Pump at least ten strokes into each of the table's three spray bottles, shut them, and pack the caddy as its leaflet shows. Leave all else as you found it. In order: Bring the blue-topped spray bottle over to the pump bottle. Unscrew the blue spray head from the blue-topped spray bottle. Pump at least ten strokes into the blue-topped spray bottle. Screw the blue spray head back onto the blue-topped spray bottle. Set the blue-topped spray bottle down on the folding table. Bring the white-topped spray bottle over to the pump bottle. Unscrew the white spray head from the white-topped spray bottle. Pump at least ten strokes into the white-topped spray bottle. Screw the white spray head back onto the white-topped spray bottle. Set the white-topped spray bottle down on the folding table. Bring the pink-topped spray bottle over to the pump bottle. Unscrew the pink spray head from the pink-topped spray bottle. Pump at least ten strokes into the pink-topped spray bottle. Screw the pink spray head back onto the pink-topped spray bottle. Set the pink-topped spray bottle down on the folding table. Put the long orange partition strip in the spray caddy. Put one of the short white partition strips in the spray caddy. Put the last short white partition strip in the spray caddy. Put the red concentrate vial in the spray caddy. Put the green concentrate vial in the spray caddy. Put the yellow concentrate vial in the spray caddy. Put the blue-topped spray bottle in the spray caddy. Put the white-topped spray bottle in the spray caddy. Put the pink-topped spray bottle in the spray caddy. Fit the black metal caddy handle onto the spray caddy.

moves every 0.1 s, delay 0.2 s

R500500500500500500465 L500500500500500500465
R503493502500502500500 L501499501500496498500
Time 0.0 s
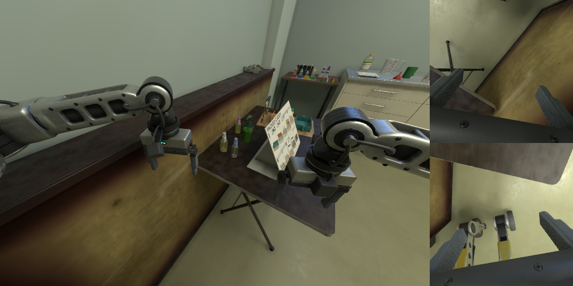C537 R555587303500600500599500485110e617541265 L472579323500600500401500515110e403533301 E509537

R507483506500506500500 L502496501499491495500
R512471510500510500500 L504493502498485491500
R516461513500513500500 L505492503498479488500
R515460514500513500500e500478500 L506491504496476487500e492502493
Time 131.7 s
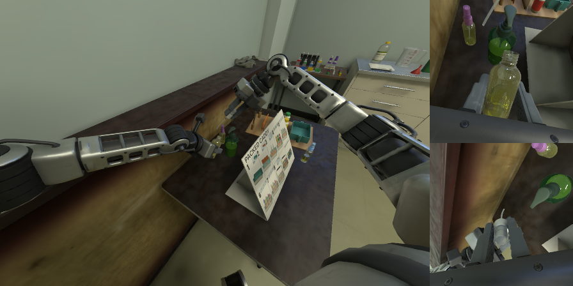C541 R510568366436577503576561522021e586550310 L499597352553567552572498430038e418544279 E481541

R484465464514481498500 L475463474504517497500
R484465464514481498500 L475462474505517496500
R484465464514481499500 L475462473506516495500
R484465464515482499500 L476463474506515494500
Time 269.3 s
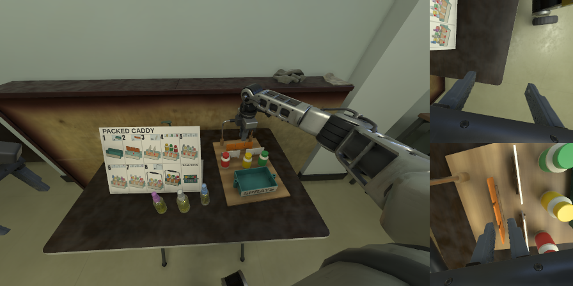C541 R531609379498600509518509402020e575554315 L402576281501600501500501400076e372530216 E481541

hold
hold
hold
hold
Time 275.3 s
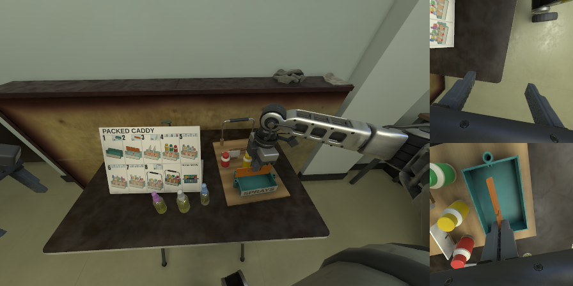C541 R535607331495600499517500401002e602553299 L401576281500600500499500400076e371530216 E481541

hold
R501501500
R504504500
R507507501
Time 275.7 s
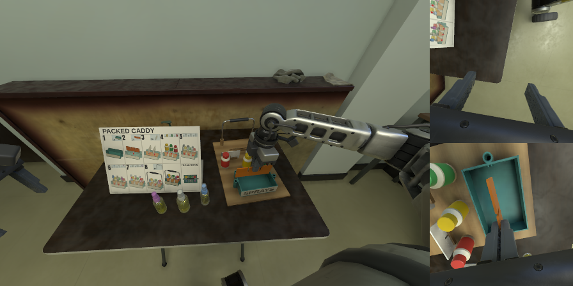C541 R535607331495600499517500401002e602553299 L401576281500600500499500400076e371530216 E481541

R508509501
R508509501
R506508501
R503506500
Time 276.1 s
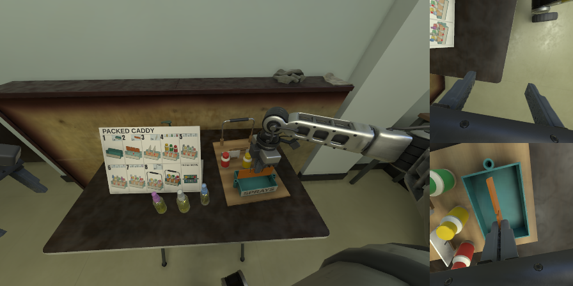C541 R538611332495600499517500401002e604552297 L401576281500600500499500400076e371530216 E481541

R501503501
R502501502
R501502502501500498500
R499503501501500495500
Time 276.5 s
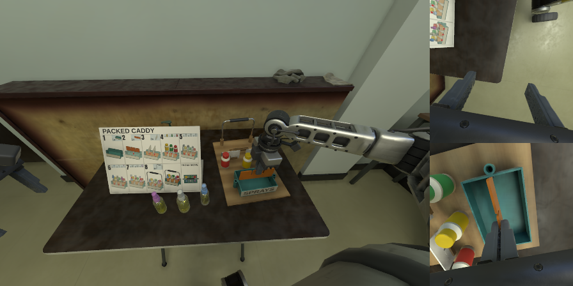C541 R540613332495600499517500401002e604553296 L401576281500600500499500400076e371530216 E481541

R499503499501500496500
R500502498
L500500500
R500501498
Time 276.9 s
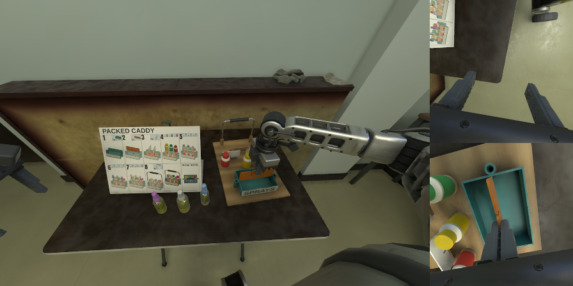C541 R540614332500600500517500401002e603554297 L401576281500600500499500400076e372530216 E481541

R500501498
hold
R500502499
R500503500
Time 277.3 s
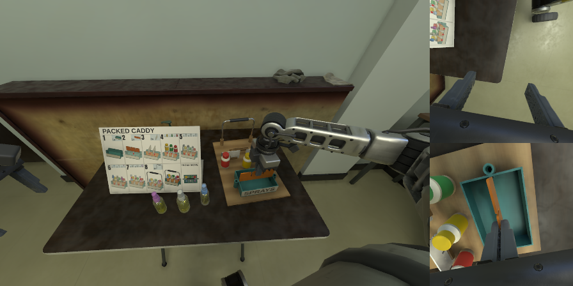C541 R540614332499600501517501401002e603554297 L401576281500600500499500400076e371530216 E481541

R500502501
hold
hold
hold
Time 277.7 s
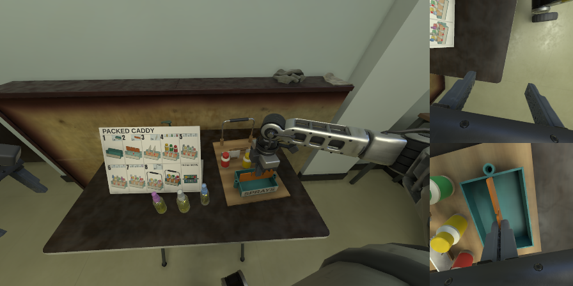C541 R540615332499600500517500401002e603554297 L401576281500600500499500400076e371530216 E481541

hold
R500506500
R499512500
R499514500
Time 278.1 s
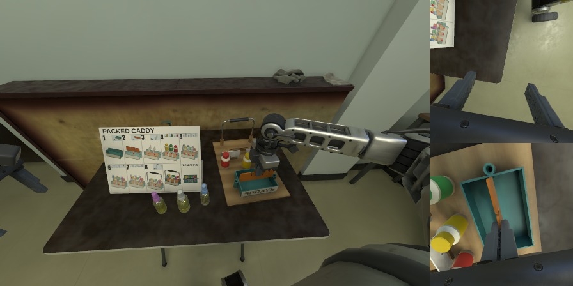C541 R540615332499600500517501401002e603554297 L401576281500600500499500400076e371530216 E481541

R500512500
R500510500
R500508500
R500505500
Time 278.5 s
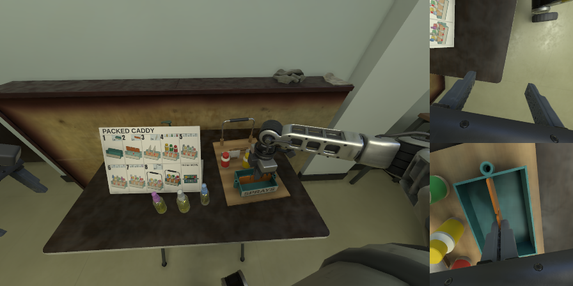C541 R539621332499600500517500401002e602556297 L401576281500600500499500400076e371530216 E481541

hold
hold
hold
hold
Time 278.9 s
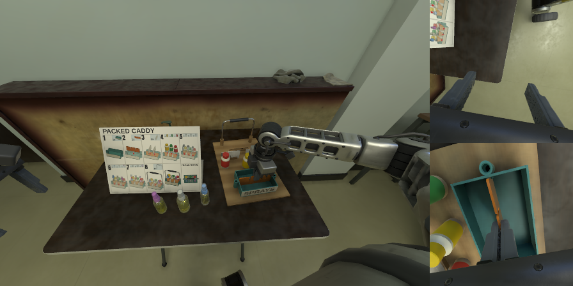C541 R539622332499600501517501401002e602557297 L401576281500600500499500400076e371530216 E481541

R500503500500500500516
hold
hold
hold
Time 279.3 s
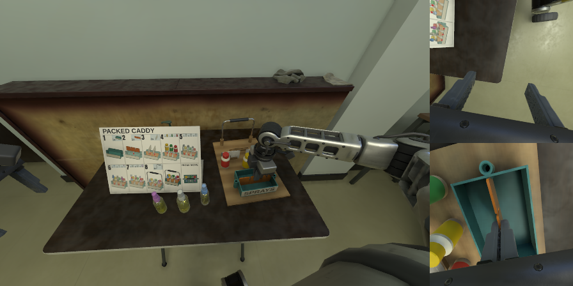C541 R539622332499600501517501401002e602557297 L401576281500600500499500400076e372530216 E481541

hold
hold
hold
hold
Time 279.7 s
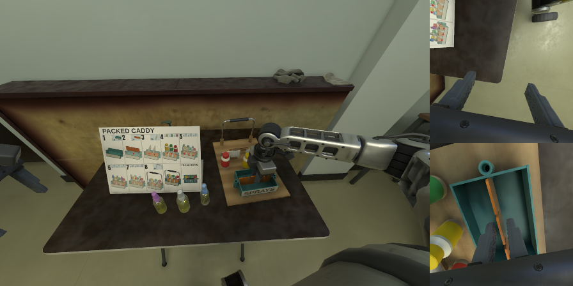C541 R539623332499600500517501401018e602557297 L401576281500600500499500400076e371530216 E481541

hold
hold
hold
hold
